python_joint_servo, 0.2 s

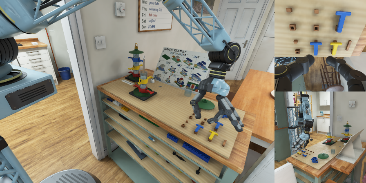R joints 53 59 -4 71 -12 62 59, 443 -680 95, -31 2 -95, -29 -95 8, 26, tips 0 -26 176, 30 125 157, 0 24 178, -30 125 157. Torso joints 634. Camera -103 -609 471, 79 38 -48, 44 -90 1
arm.servo_j([0.931, 1.022, -0.072, 1.241, -0.211, 1.087, 1.027])
arm.gripper.move(0.026)
arm.move_thumb(0.000, -0.026, 0.176)
arm.move_index(0.030, 0.125, 0.157)
arm.move_middle(0.000, 0.024, 0.178)
arm.move_ring(-0.030, 0.125, 0.157)
torso.move(0.634)

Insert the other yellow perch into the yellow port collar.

arm.servo_j([0.969, 1.062, -0.085, 1.176, -0.212, 1.102, 0.989])
arm.gripper.move(0.027)
arm.move_thumb(0.000, -0.026, 0.175)
